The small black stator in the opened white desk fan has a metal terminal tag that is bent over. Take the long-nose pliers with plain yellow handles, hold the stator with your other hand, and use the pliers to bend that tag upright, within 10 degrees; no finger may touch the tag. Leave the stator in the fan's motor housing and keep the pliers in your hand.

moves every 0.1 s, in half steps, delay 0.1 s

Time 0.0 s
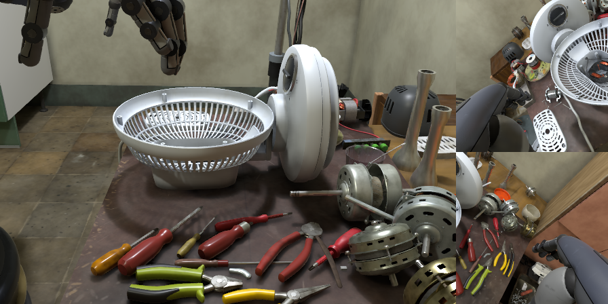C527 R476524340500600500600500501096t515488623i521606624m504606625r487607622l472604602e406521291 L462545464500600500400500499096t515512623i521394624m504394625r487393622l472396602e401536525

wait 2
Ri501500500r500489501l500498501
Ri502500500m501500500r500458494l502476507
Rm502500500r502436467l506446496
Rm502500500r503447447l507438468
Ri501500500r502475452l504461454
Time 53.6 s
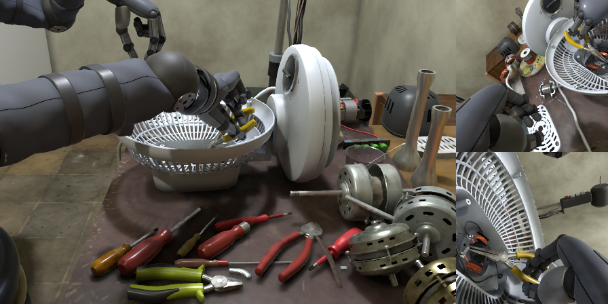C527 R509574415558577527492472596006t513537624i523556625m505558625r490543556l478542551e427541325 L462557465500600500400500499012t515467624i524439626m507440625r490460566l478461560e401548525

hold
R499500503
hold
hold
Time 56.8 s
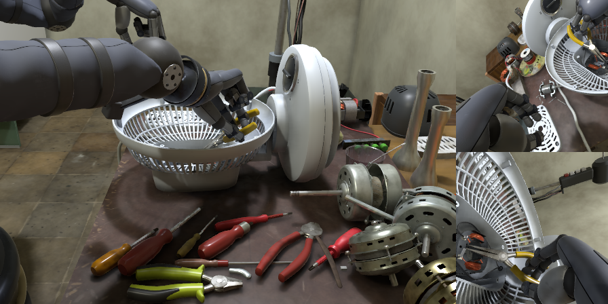C527 R509573411557581513512476596006t514537624i524556626m505558625r490543556l478542551e429525323 L462557464500600500400500499012t515467624i524439626m507440625r490460566l478461560e401547525

R497496497490502502500
R497500497492502501500
R498506494494500501500
R498506496
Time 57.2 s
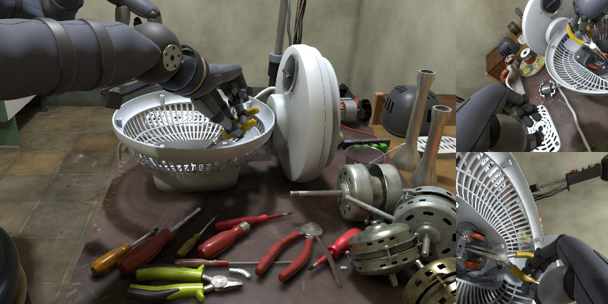C527 R508572411557582507513482598006t514537624i524556626m505558625r490543556l478542551e429523324 L462557465500600500400500499012t515467624i524439626m507440625r490460566l478461560e401547525

R499504498
hold
R500502500
R500500500
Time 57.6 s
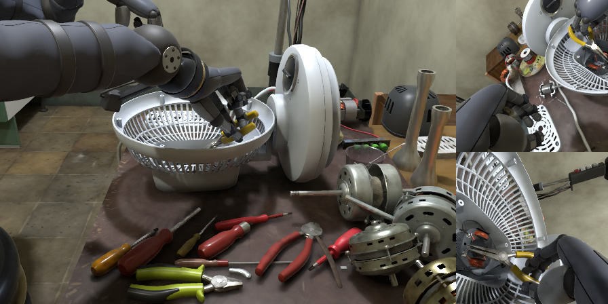C527 R508573410557582507513483598006t514537624i524556626m505558625r490543556l478542551e429523324 L462557465500600500400500499012t515467624i524439626m507440625r490460566l478461560e401547525

hold
hold
hold
R498500501
R499500503
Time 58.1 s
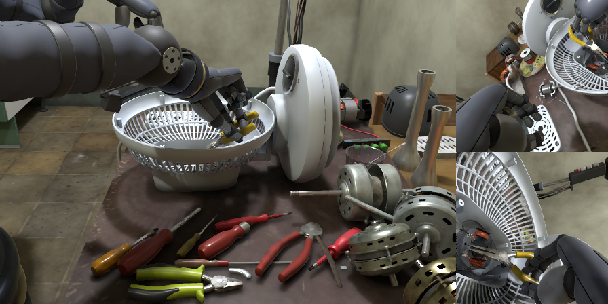C527 R508574411557582507513483598006t514537624i524556626m505558625r490543556l478542551e429523324 L462557465500600500400500499012t515467624i524439626m507440625r490460566l478461560e401547525

R498500505
R499500507
R497500508
R497500508
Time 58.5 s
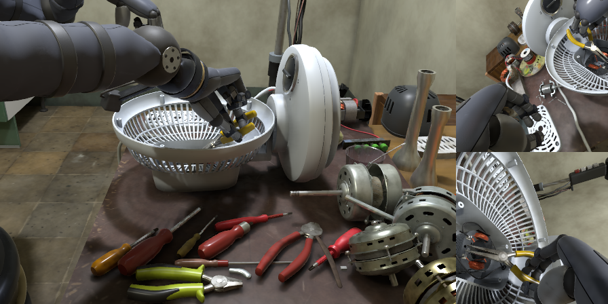C527 R508574412557582507513483598006t514537624i524556626m505558625r490543556l478542551e429523325 L462557465500600500400500499012t515467624i524439626m507440625r490460566l478461560e401547525

R497500508
R497500508
R499500507
R498500505
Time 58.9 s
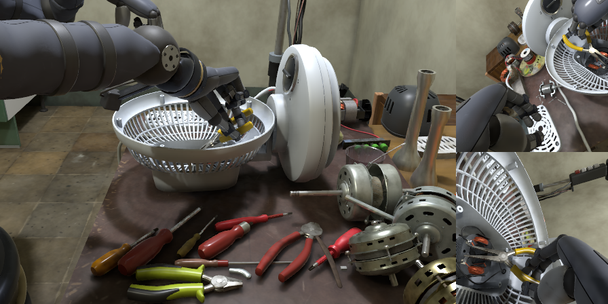C527 R507574414557582507513483598006t514537624i524556626m505558625r490543556l478542551e430523326 L462557465500600500400500499012t515467624i524439626m507440625r490460566l478461560e401547525

hold
hold
hold
R501494502498502501500
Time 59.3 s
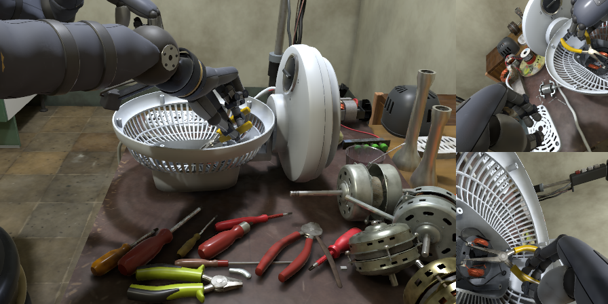C527 R507574414557582507513483598006t514537624i524556626m505558625r490543556l478542551e430523326 L462557465500600500400500499012t515467624i524439626m507440625r490460566l478461560e401547525

R503490501494502501500i497485493m500486493
R506488498493504499500
R508490492495508498500
R509494485497510497500
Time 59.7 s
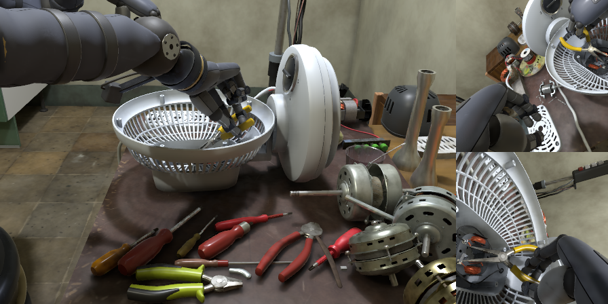C527 R508572413557582501516487598006t514537624i525556625m505558625r490543556l478542551e430520328 L462557465500600500400500499012t515467624i524439626m507440625r490460566l478461560e401547525

R508498483497510499500
R506504484
R502506490500504500500
R499506494
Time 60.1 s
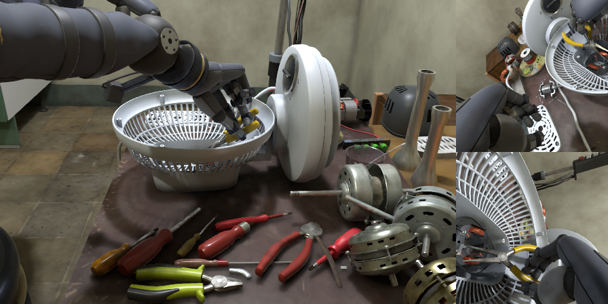C527 R510573410558582497521489597006t514537624i525556625m505558625r490543556l478542551e430519327 L462557464500600500400500499012t515467624i524439626m507440625r490460566l478461560e401547525

R499502498500500500500
hold
hold
R501500502503500501500
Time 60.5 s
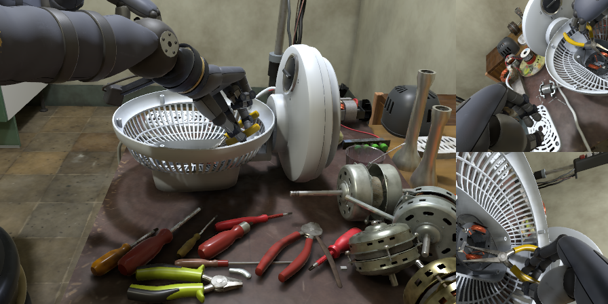C527 R510573409558582497521489597006t514537624i525556625m505558625r490543556l478542551e430519327 L462557465500600500400500499012t515467624i524439626m507440625r490460566l478461560e401547525

R503500501504502500500
R502504499504502500500e500500500
R499506498504502500500e499498498
R497506497503502503500
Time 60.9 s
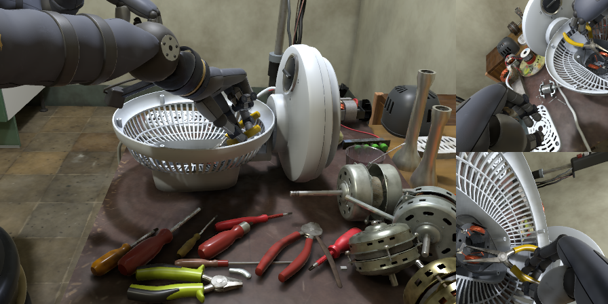C527 R510574410557582499522486596006t514537624i525556625m505558625r490543556l478542551e430520327 L462557465500600500400500499012t515467624i524439626m507440625r490460566l478461560e401548525

R497502497503500503500
R495502498
R495500498501500502500
hold
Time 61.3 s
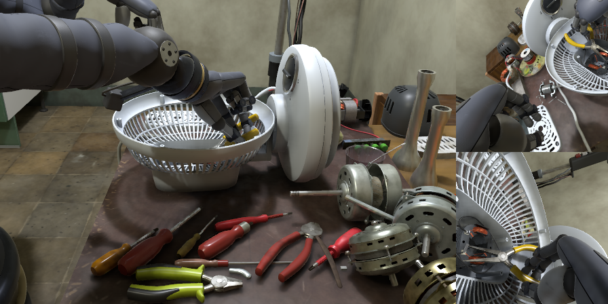C527 R509575409556583500523485596006t514537624i525556625m505558625r490543556l478542551e429520326 L462557465500600500400500499012t515467624i524439626m507440625r490460566l478461560e401548525

hold
R500500500i496484493
hold
hold
R500500500
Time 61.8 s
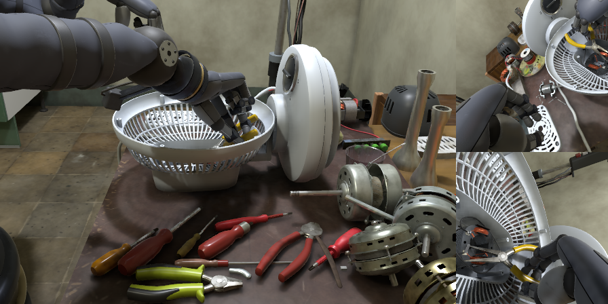C527 R509575409555583500523485596006t514536624i526556625m505558625r490543556l478542551e429520326 L462557465500600500400500499012t515467624i524439626m507440625r490460566l478461560e401548525

R500502500
R500504500
R502504499
hold
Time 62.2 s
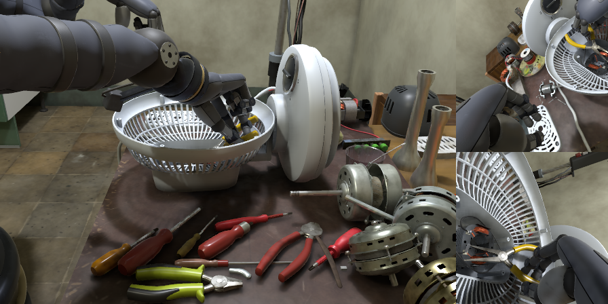C527 R510576409555583500523485596006t515536624i526556625m505558625r490543556l478542551e430521326 L462557465500600500400500499012t515467624i524439626m507440625r490460566l478461560e401548525

R500502500
hold
hold
hold
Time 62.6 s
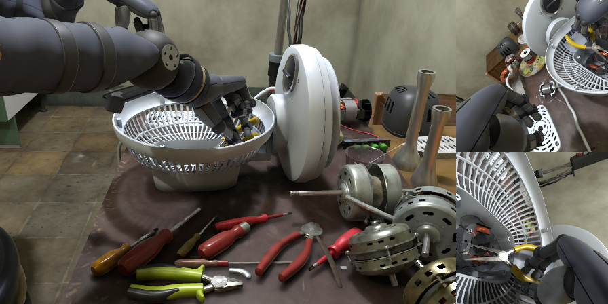C527 R510576409555583500523485596006t515536624i526556625m505558625r490543556l478542551e430521326 L462557465500600500400500499012t515467624i524439626m507440625r490460566l478461560e401548525

R502500499501500502500
R502502499
R502502499502500504500
R502502499500500504500
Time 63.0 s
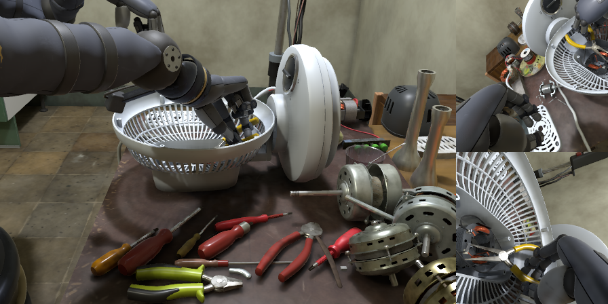C527 R510576409553585500523485596006t515536624i526556625m505558625r490543556l478542551e430521326 L462557465500600500400500499012t515467624i524439626m507440625r490460566l478461560e401548525

Rt505528488i494483493
hold
hold
R502500499i499485493
